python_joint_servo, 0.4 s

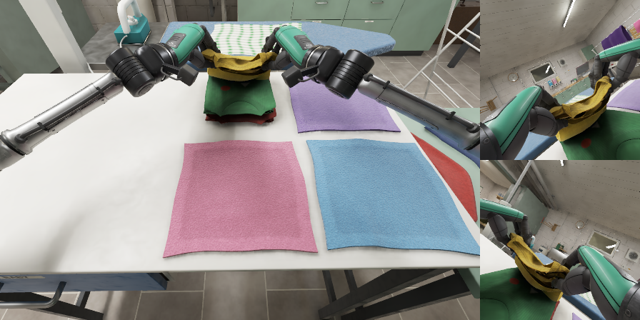R joints 70 44 -67 95 20 -19 59, 678 -61 1019, 57 45 -69, 65 26 71, 4, tips 15 33 126, 22 51 126, 7 53 127, -13 48 122, -28 49 110. L joints 65 41 -59 93 27 -20 47, 683 59 1021, 57 -45 -69, -65 27 -71, 3, tips 15 -34 125, 21 -54 127, 1 -51 126, -12 -47 122, -28 -49 109. Torso joints 236. Base. Head 0 42. Camera 141 0 1283, 65 0 -76, 0 -100 0
right.servo_j([1.228, 0.764, -1.162, 1.649, 0.353, -0.331, 1.037])
right.gripper.move(0.004)
right.move_thumb(0.015, 0.033, 0.126)
right.move_index(0.022, 0.051, 0.126)
right.move_middle(0.007, 0.053, 0.127)
right.move_ring(-0.013, 0.048, 0.122)
right.move_little(-0.028, 0.049, 0.110)
left.servo_j([1.141, 0.714, -1.033, 1.629, 0.475, -0.352, 0.816])
left.gripper.move(0.003)
left.move_thumb(0.015, -0.034, 0.125)
left.move_index(0.021, -0.054, 0.127)
left.move_middle(0.001, -0.051, 0.126)
left.move_ring(-0.012, -0.047, 0.122)
left.move_little(-0.028, -0.049, 0.109)
torso.move(0.236)
base.move(0.000, 0.000, 0.000)
head.move(-0.002, 0.734)

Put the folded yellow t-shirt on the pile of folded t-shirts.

right.servo_j([1.019, 0.757, -1.011, 1.722, 0.149, -0.316, 1.085])
right.gripper.move(0.000)
right.move_thumb(0.020, 0.080, 0.102)
right.move_index(0.018, 0.027, 0.114)
right.move_middle(0.005, 0.039, 0.120)
right.move_ring(-0.013, 0.046, 0.121)
right.move_little(-0.028, 0.050, 0.110)
left.servo_j([0.944, 0.708, -0.901, 1.702, 0.291, -0.311, 0.862])
left.gripper.move(0.000)
left.move_thumb(0.020, -0.077, 0.103)
left.move_index(0.019, -0.027, 0.114)
left.move_middle(0.005, -0.039, 0.119)
